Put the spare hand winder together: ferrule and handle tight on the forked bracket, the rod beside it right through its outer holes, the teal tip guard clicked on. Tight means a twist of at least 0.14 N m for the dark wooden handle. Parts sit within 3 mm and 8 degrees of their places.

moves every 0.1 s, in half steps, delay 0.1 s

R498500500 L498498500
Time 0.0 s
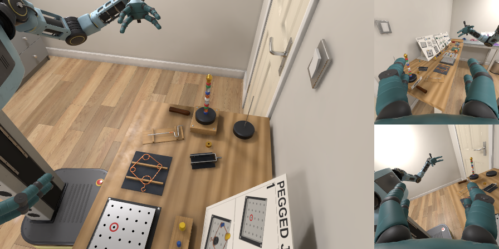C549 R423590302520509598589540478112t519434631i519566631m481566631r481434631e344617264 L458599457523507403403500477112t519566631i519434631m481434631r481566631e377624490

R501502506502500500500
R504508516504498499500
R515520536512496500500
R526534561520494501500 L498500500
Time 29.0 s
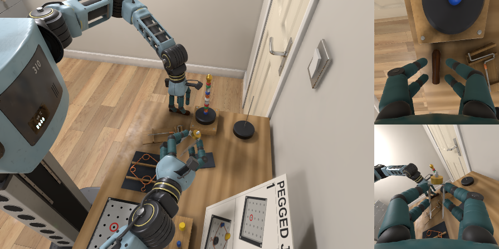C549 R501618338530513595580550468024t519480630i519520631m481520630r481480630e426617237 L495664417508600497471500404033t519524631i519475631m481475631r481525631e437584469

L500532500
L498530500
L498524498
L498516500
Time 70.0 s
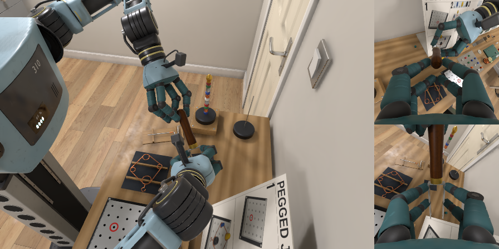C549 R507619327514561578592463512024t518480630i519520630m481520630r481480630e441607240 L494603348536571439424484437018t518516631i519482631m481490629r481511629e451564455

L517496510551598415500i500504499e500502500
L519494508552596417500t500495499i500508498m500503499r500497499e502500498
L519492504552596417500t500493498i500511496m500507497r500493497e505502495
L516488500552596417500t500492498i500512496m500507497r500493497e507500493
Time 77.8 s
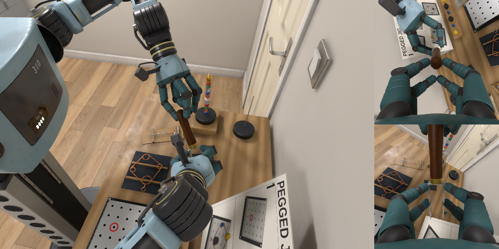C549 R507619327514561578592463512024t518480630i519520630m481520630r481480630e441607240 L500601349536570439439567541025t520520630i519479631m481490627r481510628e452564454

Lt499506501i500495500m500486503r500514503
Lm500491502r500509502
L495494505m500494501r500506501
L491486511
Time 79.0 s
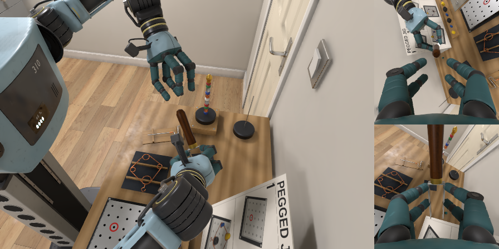C549 R507619327514561578592463512024t518480630i519520630m481520630r481480630e441607240 L495591358536570439439568541036t519526631i519474631m481474631r481525631e445563461

Rt501527487i499459475m499459474r499541473 L498498500
hold
Lr500501500
Lt500506502i500494502m500494502r500507502
Lt500519503i500481503m500481503r500519503
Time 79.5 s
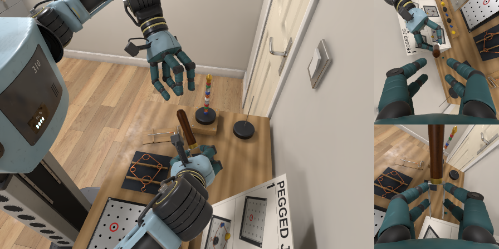C549 R507619327514561578592463512024t519480630i519520630m481520630r481480630e441607240 L495591358536570439439567541036t519526631i519474631m481474631r481525631e445563461

Lt500529502i500469502m500468501r500532502
Lt500529499i500467499m500466498r500533499
Lt500522497i500476497r500524497
Lr500513497
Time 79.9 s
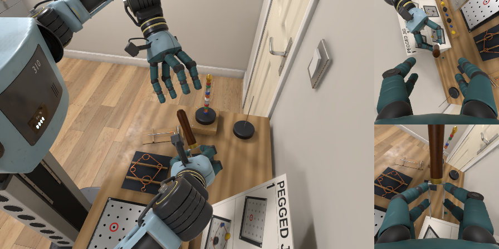C549 R507619327514561578592463512024t519480630i519520630m481520630r481480630e441607240 L495591358536570439439567541099t519557633i519443634m481442633r481557633e445563461

hold
hold
L497502504499496504500t500495500i500505500m500505500r500494500
L495508511499490508500t500489500i500512500m500511500r500488500
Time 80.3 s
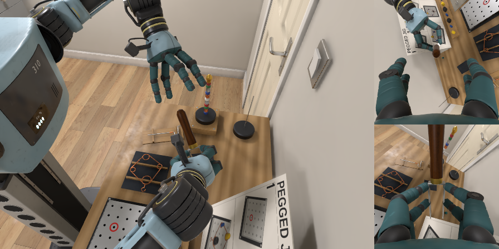C549 R507619327514561578592463512024t519480630i519520630m481520630r481480630e441607240 L495591358536570439439567541112t519565631i519435631m481435631r481565631e445563461

L491518521498482518500t500489500m500511500r500488500
L488526530497472527500t500490499i500510499m500510499r500489499
L485536540497462537500t500490499i500510499m500510499r500489499
L482544547496452543500t500489496i500511497m500511498r500489495
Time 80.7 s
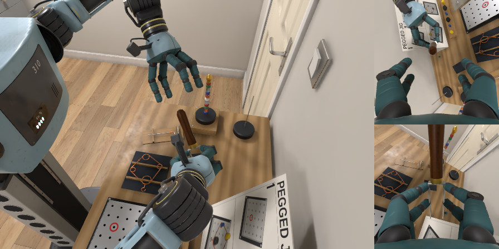C549 R507619327514561578592463512024t519480630i519520630m481520630r481480630e441607240 L494595361535574442427560533087t519551631i519448631m481448631r481551631e443564463

L480550551496448547500t500488488i500512490m500512491r500487488e480504515
L481552553496446547500t500483482i500516484m500515485r500483482
L480554551498444547500t500486485i500515484m500516484r500486485
L482556547498442547500t500490489i500512487m500512486r500489488
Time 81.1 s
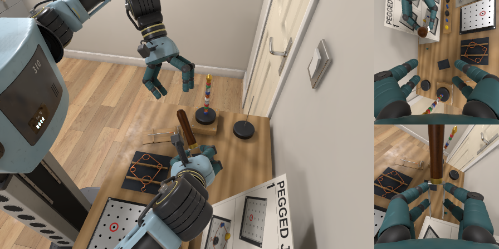C549 R507619327514561578592463512024t519480630i519520630m481520630r481480630e441607240 L491603370530581450408538506052t519533617i519465620m481464621r481533618e439566466

L481558543500442544500t500491494i500509491m500509490r500491493
R498498500 L483558541502440542500t500491497i500508495m500508494r500492496
L483562537503440540500t500489499i500509497m500509497r500490498
L484562534503438538500t500495500i500510499m500510499r500492499
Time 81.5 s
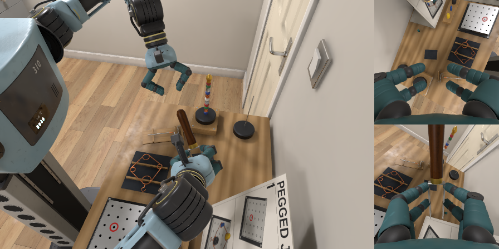C549 R507619327514561578592463512024t519480630i519520630m481520630r481480630e441607240 L489613378524588459405514473028t519521609i519476610m481476610r481522609e438568467

L484564530505436536500t500495500i500505500m500505500e508504497
L486564528506436533500t500496500i500505500m500505500r500495500e511502494
L485568524508434533500t500499499i500502499m500502499r500498499e519502489
L485570522508434531500t500495496i500509494m500510494r500491495e521504487
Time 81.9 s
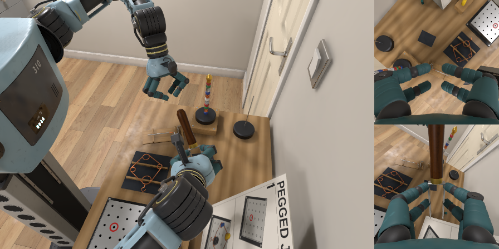C549 R507619328514561578592463512024t519480630i519520630m481520630r481480630e441607240 L486625383518594469420496440014t519514609i519484609m481484609r481515609e439569466

L486572520508434529500t500498499i500503498m500503498r500497498e524506485
L486572518509432525500t500494497i500508495m500507495r500493495e528506480
L488574514511432523500t500502502i500498503m500498503r500503503
L487576510513432521500
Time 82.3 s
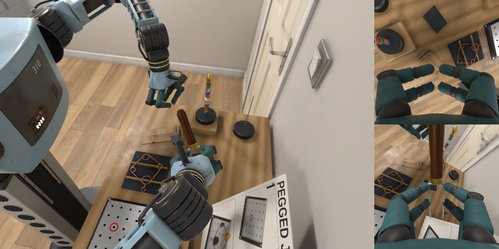C549 R507619327514561578592463512024t519480630i519520630m481520630r481480630e441607240 L485635386512597479446488417005t519511607i519489606m481489606r481510606e442569464

L489576506515432518500t500503503r500504504
L489578506515430518500
L488580504514432516500
L488580504514438514500
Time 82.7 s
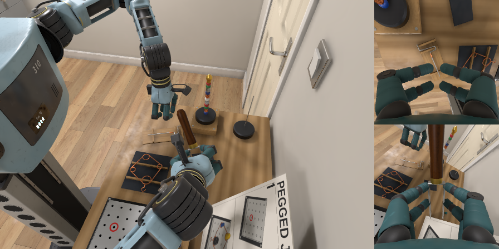C549 R507619327514561578592463512024t519480630i519520630m481520630r481480630e441607240 L483650388505600492490492401010t519513609i519487609m481487609r481513609e450573458

L490576503509456511500
L494568503505474505500e525522475
L496554503502488502500e516520484
L496540503e511516489
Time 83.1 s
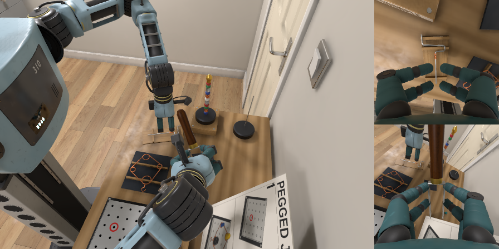C549 R507619327514561578592463512024t519480630i519520630m481520630r481480630e441607240 L482662389500600498514498401010t519513609i519487609m481487609r481513609e454576455

L496524501e505510495
L498512500
hold
hold
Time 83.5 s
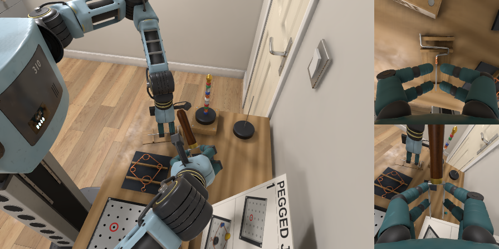C549 R507619327514561578592463512024t519480630i519520630m481520630r481480630e441607240 L482667389500600498516498401010t519513609i519487609m481487609r481513609e456578453

L498500500
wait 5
L498500498
hold
hold
L498498500
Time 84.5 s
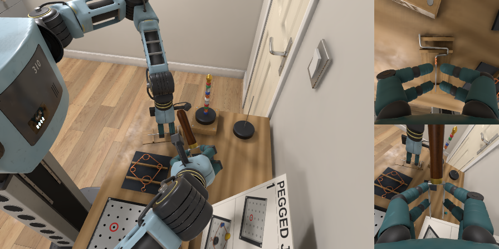C549 R507619327514561578592463512024t519480630i519520630m481520630r481480630e441607240 L482668388501600498516498401010t519513609i519487609m481487609r481513609e456578453

hold
hold
L498508500
L498518502500502500500
L496528503
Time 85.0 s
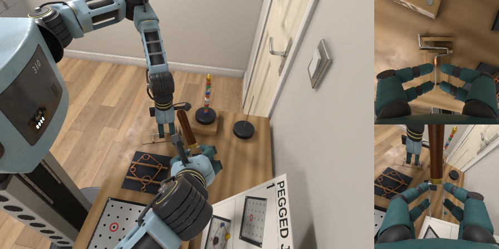C549 R507619327514561578592463512024t519480630i519520630m481520630r481480630e441607240 L482668388501600498516498401010t519513609i519487609m481487609r481513609e456578453

L496532503
L496530501
L498524500
L498516500
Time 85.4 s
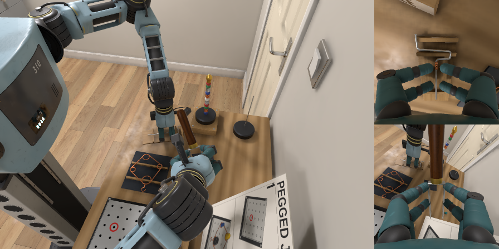C549 R507619327514561578592463512024t519480630i519520630m481520630r481480630e441607240 L481674389500600499515498401010t519513609i519487609m481487609r481513609e457581452

hold
hold
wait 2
L498500500t500495500i500505500m500505500r500495500
L498502500
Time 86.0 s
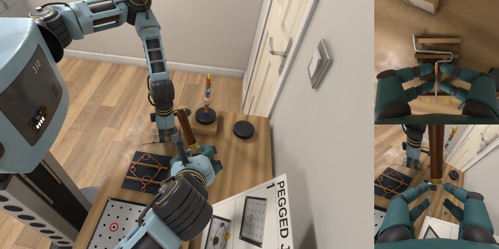C549 R507619327514561578592463512024t519480630i519520630m481520630r481480630e441607240 L481675389500600498515498401010t519513609i519487609m481487609r481513609e457582451

Lt500495500i500505500m500505500r500495500
Lt500499500i500500501m500505500r500495500
Lt500499499i500501499m500501499r500499499
Lt500498497i500504497m500502497r500498497
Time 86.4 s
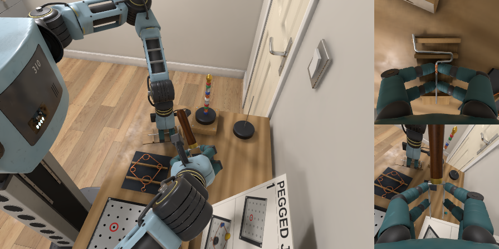C549 R507619327514561578592463512024t519480630i519520630m481520630r481480630e441607240 L481675389500600498515498401002t519509610i519490610m481492610r481508610e457582451

Lt500497498m500503497r500497497
hold
hold
hold
L498494500
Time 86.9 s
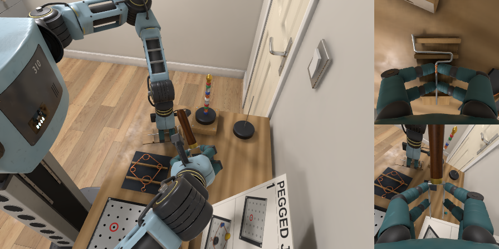C549 R507619327514561578592463512024t519480630i519520630m481520630r481480630e441607240 L481676389500600498515498401001t519508609i519491609m481492608r481508608e457582451

L498488502
L498476502
L496468501
L496466501
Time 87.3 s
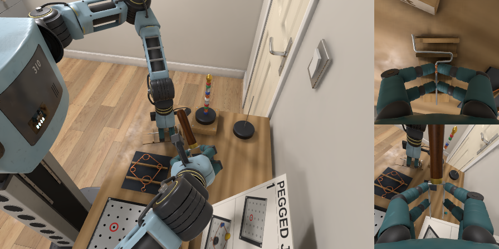C549 R507619327514561578592463512024t519480630i519520630m481520630r481480630e441607240 L482673389501600498515498401001t519508609i519491609m481492608r481508608e457582452

L498470500
L498480500
hold
hold
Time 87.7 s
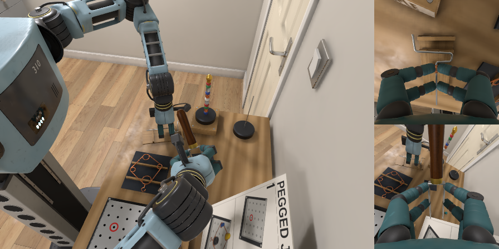C549 R507619327514561578592463512024t519480630i519520630m481520630r481480630e441607240 L481669389501600498515498401001t519508609i519491609m481492608r481508608e456579453

hold
L498486500
R499494504502500500500t499526488i501459475m501459475r501541473 L502470498498500498500
R500470516513498506500 L512444484483496494500
R502442532528498514500 L526424466468492488500
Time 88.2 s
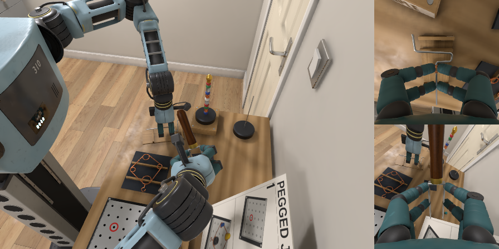C549 R507618328514560579592463512024t519480630i519520630m481520630r481480630e441607240 L482666388501600498515497401001t519508609i519491609m481492608r481508608e454578455

R506410548545496522500 L540406448449488480500e459484540
R508392559556494527500 L552398437436486476500
R506388558562490530500 L557394430428484473500
R503394552565488532500 L564392431424484472500i500504497r500498499
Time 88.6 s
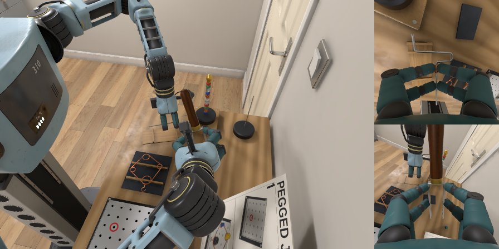C549 R508606334507544590596471507024t518480630i519520630m481520630r481480630e445609245 L487653381510596475519473406001t519508609i519491609m481492608r481508608e449576460

R497410539565486534500 L564390435422486474500
R492424529565484536500 L567388439420486474500
R486440516563480536500 L569388444418488476500
R480454505563478536500 L572388448418490478500
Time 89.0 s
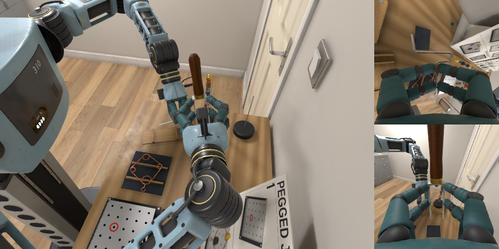C549 R508588343493504600599490508024t518480630i519520630m481520630r481480630e450617256 L500632367528570434519429432000t519508609i519491608m481492608r481508609e442580466

R475472493561474534500 L574388452418490478500
R469488482561472534500 L577388456417492479500
R464502470559468533500 L578388462417492481500
R461512463557468531500 L576392468419494482500
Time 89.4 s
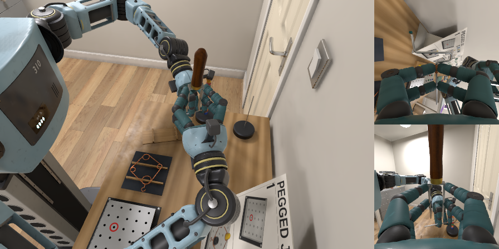C549 R504582341481467592597505522024t518480630i519520630m481520630r481480630e446627264 L512612357536531412512405472000t519508609i519491608m481492608r481508609e444592464

R463514467548470524500 L557408472431494485500
R470512472537478519500e477530525 L529428474446494487500
R480508483522486511500e488516514 L497454478467494492500
L475474479
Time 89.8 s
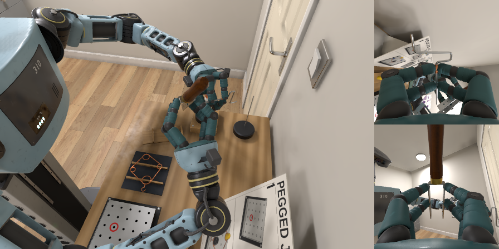C549 R499584336475443578592510537024t518480630i519520630m481520630r481480630e442633268 L521597353539497408506400505000t519508609i519491608m481492608r481508609e445606457

L465488482492498499500
L468494484496500499500
L478498489
L487498494
